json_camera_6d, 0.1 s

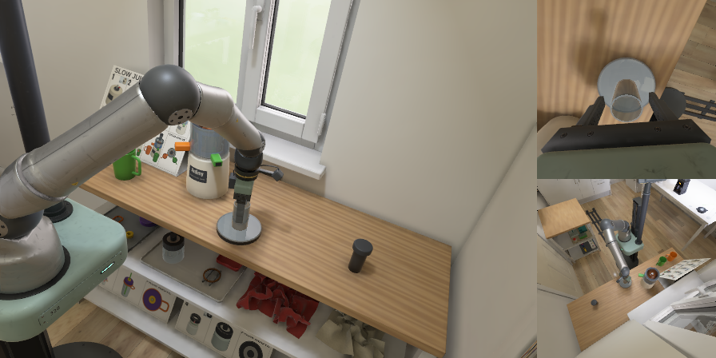R -79 89 1075, -14 83 54, -8 53 -84, 79. Camera 749, 14 -83 -54
{"arm": {"position": [-0.079, 0.089, 1.075], "rotation": [0.986, 0.167, 0.008, -0.083, 0.535, -0.841], "gripper": 0.079}}

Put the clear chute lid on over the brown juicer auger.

{"arm": {"position": [-0.082, 0.098, 1.080], "rotation": [0.986, 0.165, 0.008, -0.083, 0.536, -0.840], "gripper": 0.079}}
